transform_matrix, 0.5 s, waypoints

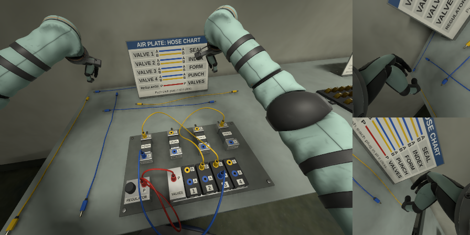R 729 -64 186, 8 -31 -95, 97 25 0, 12, tips 15 22 91, 14 57 92, 5 37 62. L 606 436 183, -8 30 -95, -97 -25 0, 11, tips 14 -22 90, 14 -57 92, 5 -36 62. Base. Head 9 33. Camera 201 15 422, 68 12 -72, 14 -99 -3
right matrix: -0.237 0.968 0.078 0.729 0.918 0.250 -0.309 -0.064 -0.319 -0.002 -0.948 0.186; gripper: 0.012; thumb: 0.015 0.022 0.091; index: 0.014 0.057 0.092; middle: 0.005 0.037 0.062
left matrix: 0.240 -0.967 -0.081 0.606 -0.920 -0.253 0.300 0.436 -0.311 0.002 -0.951 0.183; gripper: 0.011; thumb: 0.014 -0.022 0.090; index: 0.014 -0.057 0.092; middle: 0.005 -0.036 0.062
base: 0.000 0.000 0.000
head: 0.149 0.581

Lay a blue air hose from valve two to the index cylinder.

right matrix: -0.175 0.969 0.177 0.734 0.672 0.249 -0.698 -0.095 -0.720 -0.003 -0.694 0.034; middle: 0.005 0.037 0.063
left matrix: 0.172 -0.969 -0.179 0.598 -0.674 -0.249 0.696 0.462 -0.719 0.001 -0.695 0.032; index: 0.014 -0.057 0.091; middle: 0.005 -0.037 0.062
